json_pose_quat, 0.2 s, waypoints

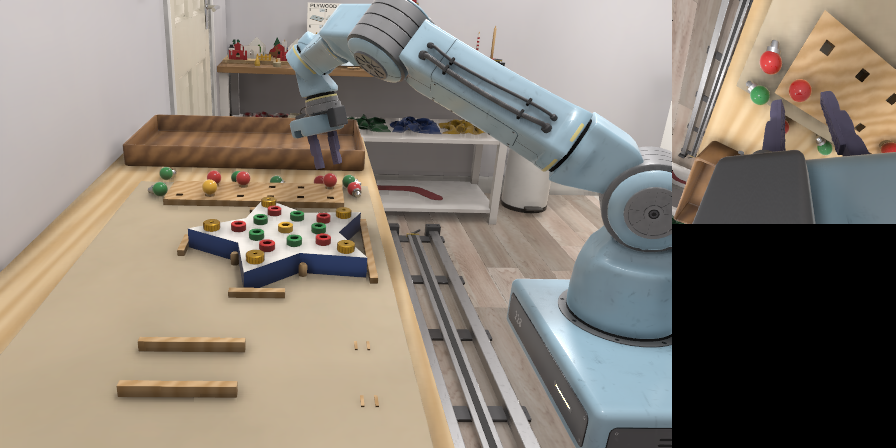R 456 -414 842, -24 24 -94, 72 70 -1, 36. Base. Camera 497 737 1181, -4 -92 -38, -100 3 3
{"arm": {"position": [0.456, -0.414, 0.842], "rotation": [0.161, -0.383, -0.907, -0.065], "gripper": 0.036}, "base": [0.000, 0.000, 0.000]}

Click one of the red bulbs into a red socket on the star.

{"arm": {"position": [0.456, -0.414, 0.836], "rotation": [0.161, -0.384, -0.907, -0.064]}}
